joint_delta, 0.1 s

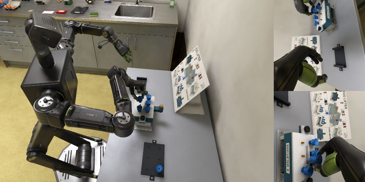R joints 84 20 -83 117 40 -103 49, 462 -36 174, 24 -44 -87, 87 50 -1, 12, tips 15 27 124, 15 63 125, 7 45 63, -10 43 56, -22 42 51. L joints 55 92 -51 124 96 -46 -49, 430 330 200, 50 18 -85, -34 94 0, 39, tips 16 -20 124, 23 -73 125, 7 -74 125, -10 -40 66, -21 -39 59. Torso joints 451. Base. Camera 333 -746 938, 11 71 -70, 99 -14 1

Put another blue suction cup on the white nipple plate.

R490486490488486502508488t502520493i503480492r500500500l500500500 L500499500500499500501499t501500500i500501500m500501500r500500500l500500500
